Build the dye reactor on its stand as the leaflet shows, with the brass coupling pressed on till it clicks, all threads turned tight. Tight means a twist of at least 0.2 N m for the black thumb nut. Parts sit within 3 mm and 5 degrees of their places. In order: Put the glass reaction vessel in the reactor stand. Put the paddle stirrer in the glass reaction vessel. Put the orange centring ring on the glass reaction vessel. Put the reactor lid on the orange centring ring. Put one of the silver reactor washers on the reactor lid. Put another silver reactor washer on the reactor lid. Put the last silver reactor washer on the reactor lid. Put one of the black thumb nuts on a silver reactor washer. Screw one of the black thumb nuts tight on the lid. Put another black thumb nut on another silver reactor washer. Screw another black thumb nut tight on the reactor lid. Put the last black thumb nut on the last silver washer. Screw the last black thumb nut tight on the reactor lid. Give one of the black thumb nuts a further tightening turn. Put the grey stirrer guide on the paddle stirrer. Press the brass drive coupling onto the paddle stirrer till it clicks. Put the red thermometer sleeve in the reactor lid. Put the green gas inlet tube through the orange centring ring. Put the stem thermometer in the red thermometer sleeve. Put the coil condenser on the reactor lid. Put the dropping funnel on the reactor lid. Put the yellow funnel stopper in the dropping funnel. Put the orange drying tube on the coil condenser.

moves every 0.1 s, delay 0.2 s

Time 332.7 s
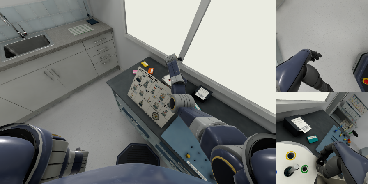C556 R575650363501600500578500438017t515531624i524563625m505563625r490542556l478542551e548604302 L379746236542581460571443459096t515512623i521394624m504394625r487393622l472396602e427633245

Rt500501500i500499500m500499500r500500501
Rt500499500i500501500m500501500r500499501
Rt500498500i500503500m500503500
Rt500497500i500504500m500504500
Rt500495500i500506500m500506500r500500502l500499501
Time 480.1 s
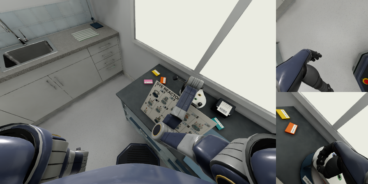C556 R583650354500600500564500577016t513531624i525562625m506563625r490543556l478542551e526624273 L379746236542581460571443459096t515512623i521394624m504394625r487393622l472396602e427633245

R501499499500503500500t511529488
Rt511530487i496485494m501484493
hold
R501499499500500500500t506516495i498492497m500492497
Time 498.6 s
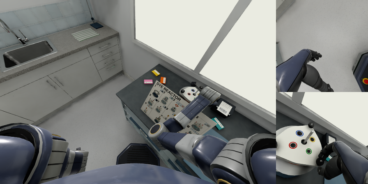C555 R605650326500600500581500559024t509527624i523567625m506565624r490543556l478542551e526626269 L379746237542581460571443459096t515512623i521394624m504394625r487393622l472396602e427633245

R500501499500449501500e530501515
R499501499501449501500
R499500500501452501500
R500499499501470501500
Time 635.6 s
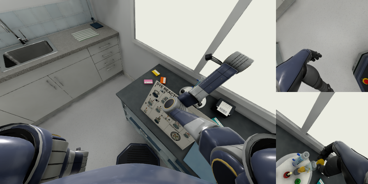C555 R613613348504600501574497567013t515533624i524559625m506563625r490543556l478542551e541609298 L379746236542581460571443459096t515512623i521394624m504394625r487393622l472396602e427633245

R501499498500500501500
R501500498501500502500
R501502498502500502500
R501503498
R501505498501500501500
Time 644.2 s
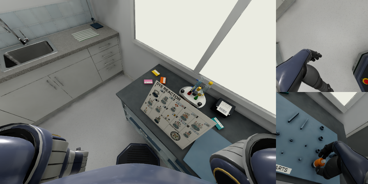C555 R648679179500600500584500554025t515527624i524567625m506565625r490540566l479539559e560617195 L379746237542581460571443459096t515512623i521394624m504394625r487393622l472396602e426633246

Rt500499500i500496501
Ri500496500
Ri500495500
Ri500494500
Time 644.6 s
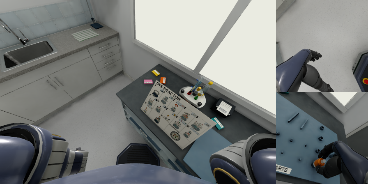C555 R648679179500600500584500554022t515527625i524563626m506564626r490540566l479539559e560617195 L379746237542581460571443459096t515512623i521394624m504394625r487393622l472396602e426633246

Rt501508498i499498499m500497499r500500499
Rt501513497i499497498m500495498r500500497l500500497
R500495500t501511498m500496499
R500487500t501510498i499495499r500500497
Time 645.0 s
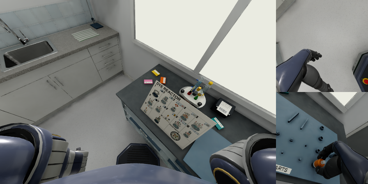C555 R648679179500600500584500554020t515527624i524561626m506563625r490540566l479539559e560617195 L379746237542581460571443459096t515512623i521394624m504394625r487393622l472396602e426633246

R500483500t501511497i499494498m499495498r500500497l501501498
R499483500t501512497i499493498m499494497r500500497l501501498
R499487500r500500497l501501498
Rr500500497l500500498
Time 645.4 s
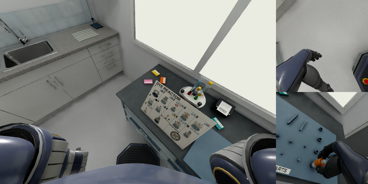C555 R648674179500600500584500554018t515529624i524561625m506563625r490540562l479540556e559616194 L379746237542581460571443459096t515512623i521394624m504394625r487393622l472396602e426633246

Rm500495498l500500498
hold
Rr500501498l500501498
R500494502500501500500
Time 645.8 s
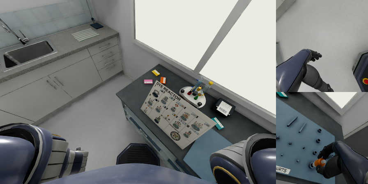C555 R648672179500600500584500554018t515529624i524561625m506563625r491540559l479540553e559616193 L379746237542581460571443459096t515512623i521394624m504394625r487393622l472396602e426633246

R498485505500502500500
R494481515500504500500r499501499l500501499
R488482531500509500500e478517518
R484484543500513500500t501513497i498493498r499502499e473524530
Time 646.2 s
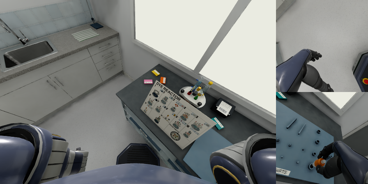C555 R647667182500600500586500551018t515529624i524561625m506563625r490541557l479541551e555617194 L379746237542581460571443459096t515512623i521394624m504394625r487393622l472396602e426633246

R482484548500514500500t501514496i498492498m500494498e475525538
R482484550500514501500t501516495i498491497m500493497e480524543
R483484550500515501500t502517495
R483484549500514501500m500492497
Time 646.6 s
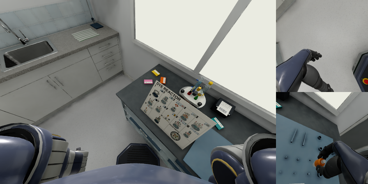C555 R640660202500600500595500532018t515529624i524561626m506563625r490542556l478542551e545628210 L379746237542581460571443459096t515512623i521394624m504394625r487393622l472396602e427633246

R483484549500513501500
R485485543500510501500
R491487531500506501500e512504569
R495490522500503501500e519496568
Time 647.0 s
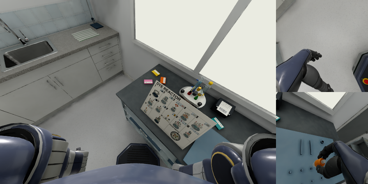C555 R633652222500600500599500513018t515529624i524561625m506563625r490542556l478542551e543635239 L379746237542581460571443459096t515512623i521394624m504394625r487393622l472396602e427633246

R495492519500502501500e514492555
R494492520500502501500t502515496m500493498
R492487527499502501500t501513497i499493498m500494498
R490480538500502501500t501511497m500495498
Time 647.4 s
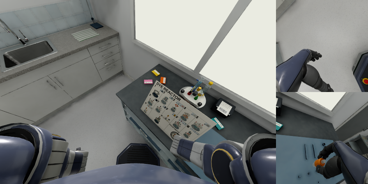C555 R630647232500600499600501507018t515529624i524561625m506563625r490542556l478542551e548632262 L379746237542581460571443459096t515512623i521394624m504394625r487393622l472396602e426633246

R489475545t501512497m500494498
R490472546t502514496i498492497
R493471544500498500500t502516495m500493497e495491519
R494470543500496500500t502517495i498491497m500492497e502490520
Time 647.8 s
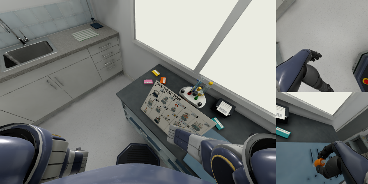C555 R626637249499600499600501506018t515529624i524561625m506563625r490542556l478542551e544628274 L379746237542581460571443459096t515512623i521394624m504394625r487393622l472396602e426633245

R495468542500494501500e508488523
R496467542500492501500e511484526
R497467542500492501500e510481528
R496468542500493500500e507479528
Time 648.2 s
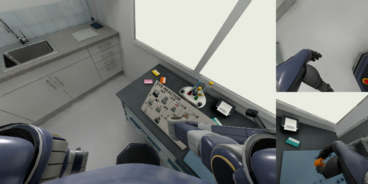C555 R624624269499600499599501514018t515529624i524561625m507563625r490542556l478542551e546622284 L379746237542581460571443459096t515512623i521394624m504394625r487393622l472396602e426633246

R495469543501494500500
R494471545501496500500
R493474547
R492478548500501501500
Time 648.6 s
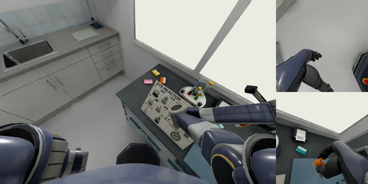C555 R622610288499600499597501522018t515529624i524561625m507563625r490542556l478542551e548613295 L379746237542581460571443459096t515512623i521394624m504394625r487393622l472396602e427633245

R491482549500504501500
R490485550501506500500
R489489551501509500500
R488493551500511500500
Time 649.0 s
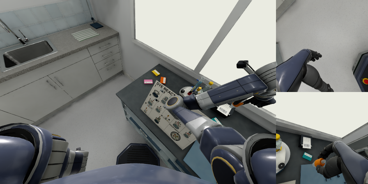C555 R618601310498600499598502517018t515529624i524561625m507563625r490542556l478542551e543606301 L379746237542581460571443459096t515512623i521394624m504394625r487393622l472396602e427633245

R488496551500513500500
R487498551501515500500
R487499551501516500500
R487500551501517500500
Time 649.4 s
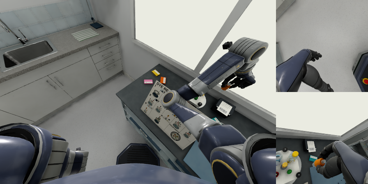C555 R613599333498600499600502498018t515529624i524561625m507563625r490542556l478542551e539600304 L379746236542581460571443459096t515512623i521394624m504394625r487393622l472396602e427633245

R488501548501516500500
R489504543501514500500e503473513
R492508530501510501500
R496513514
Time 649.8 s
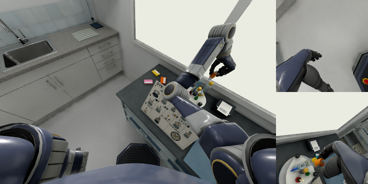C556 R607600355498600499597502474018t515529624i524561625m507563625r490542556l478542551e539589310 L379746236542581460571443459096t515512623i521394624m504394625r487393622l472396602e426633245

R500512503501501500500
Rt502514496i499492497m499493497
Rt502511497i499494498m499494497
R500500499
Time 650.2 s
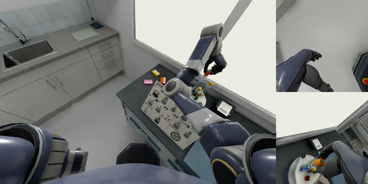C556 R606605359498600500595502470018t515529624i524561625m506563625r490542556l478542551e540589310 L379746236542581460571443459096t515512623i521394624m504394625r487393622l472396602e426633245

hold
R500500499499500501500m500495498
R500501499498500501500
R501502499498500500500
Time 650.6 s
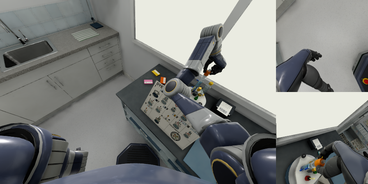C556 R606605359497600500595502470018t515528624i524561625m506562625r490542556l478542551e540589310 L379746236542581460571443459096t515512623i521394624m504394625r487393622l472396602e426633245

R501504498
R501506498
R500508499
R500509499
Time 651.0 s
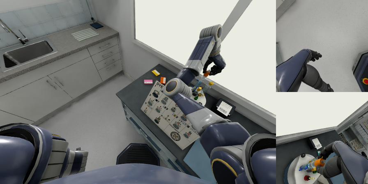C556 R606607359497600498595502470018t515529624i524561625m506562625r490542556l478542551e540589310 L379746236542581460571443459096t515512623i521394624m504394625r487393622l472396602e426633245

R500509499
R501506499
hold
hold
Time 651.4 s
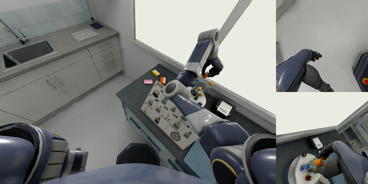C556 R606610359497600498595502470018t515529624i524561625m506562625r490542556l478542551e540591309 L379746236542581460571443459096t515512623i521394624m504394625r487393622l472396602e426633245

hold
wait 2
R501500497
Rt500512497
hold
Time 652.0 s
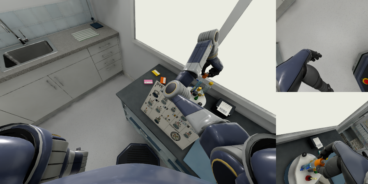C556 R606610358497600498595502470018t515529624i524561625m506562625r490542556l478542551e540591309 L379746236542581460571443459096t515512623i521394624m504394625r487393622l472396602e426633245

hold
Rt500508498i499496499m500496499
Rt500502500i500499500m500499500
Rt500499500i500501500m500501500
Rt500498500i500502500m500502500
Rt500497500i500504500m500503500
Rt500496500i500506500m500505500
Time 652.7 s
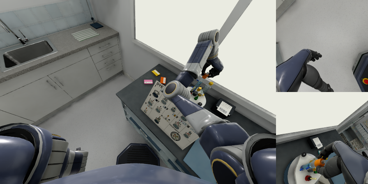C556 R606610358497600498595502470021t514527625i524562626m506564625r490542556l478542551e540591309 L379746236542581460571443459096t515512623i521394624m504394625r487393622l472396602e426633245

Rt501489500i500514500m500512500r500498503l500500503
Rt501491500r500498506l501498505
Rm500508500r500498505l500499503
Rl501498505
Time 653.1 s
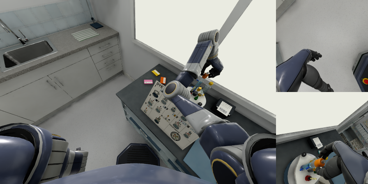C556 R606611358497600498595502470038t515520625i524572626m506573625r490541558l478542552e540591309 L379746236542581460571443459096t515512623i521394624m504394625r487393622l472396602e426633245

Rr500500502l500499504
Rr500500502l501499503
Rr500500502l500500502
Rr500500502
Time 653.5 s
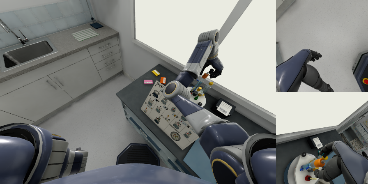C556 R606611358497600498595502470047t515516624i524577626m506578625r490540563l478539558e540591309 L379746236542581460571443459096t515512623i521394624m504394625r487393622l472396602e426633245

R500498498r500500502l500500501
R498490496r500500502
R494484491
R485485480e483503496
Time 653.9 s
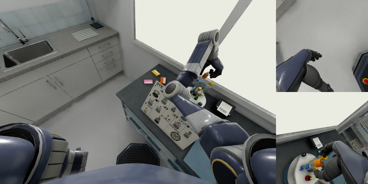C556 R606609358497600498595502470047t515516624i524577626m506578625r490540565l478539560e540591309 L379746236542581460571443459096t515512623i521394624m504394625r487393622l472396602e426633245

R476489469e467506490
R470492462e456504486
R469494460e452499483
R471496462e455496482
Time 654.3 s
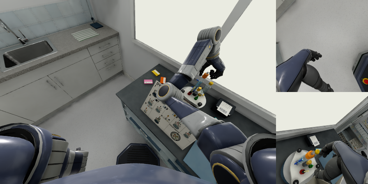C556 R596603347497600499595502470047t515516624i524577626m506578625r490540566l478539560e527592306 L379746236542581460571443459096t515512623i521394624m504394625r487393622l472396602e427633245

R476496467e462493483
R483497476e472493486
R490499484e484496491
R496500492
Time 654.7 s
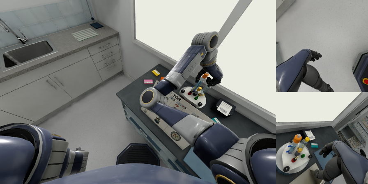C555 R585602333497600499595502470047t515516624i524577626m506578625r490540566l478539560e510591298 L379746237542581460571443459096t515512623i521394624m504394625r487393622l472396602e427633245

hold
hold
hold
hold
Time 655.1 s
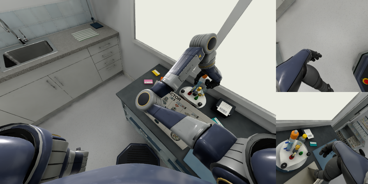C556 R584602331497600498595502470047t515516624i524577626m506578625r490540566l478539560e508590297 L379746236542581460571443459096t515512623i521394624m504394625r487393622l472396602e427633245

hold
hold
hold
hold
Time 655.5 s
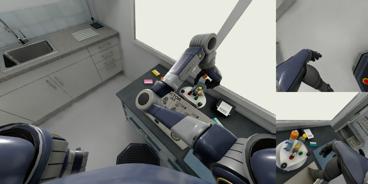C555 R584602331497600498595502470047t515516624i524577626m506578625r490540566l478539560e509590297 L379746236542581460571443459096t515512623i521394624m504394625r487393622l472396602e427633245

hold
hold
hold
hold
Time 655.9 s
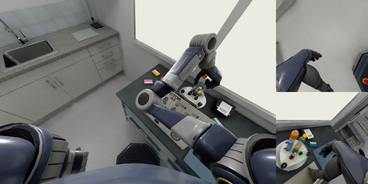C556 R584602331497600498595502470047t515516624i524577626m506578625r490540566l478539560e509590297 L379746236542581460571443459096t515512623i521394624m504394625r487393622l472396602e427633245

done
